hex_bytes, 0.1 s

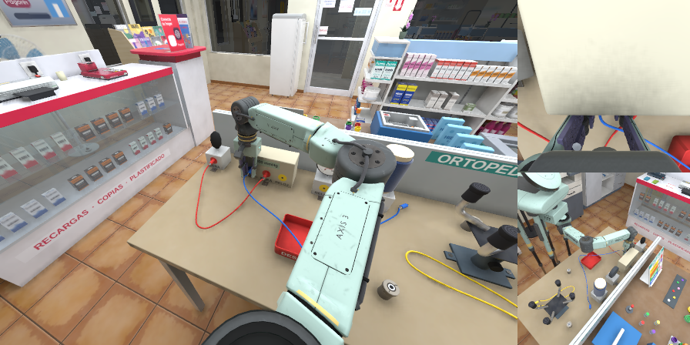R -38 462 551, 0 100 0, 93 0 -36, 26. Base. Camera 517, 0 64 76, 100 0 0

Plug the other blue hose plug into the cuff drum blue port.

7D780379A800800800C88800800800
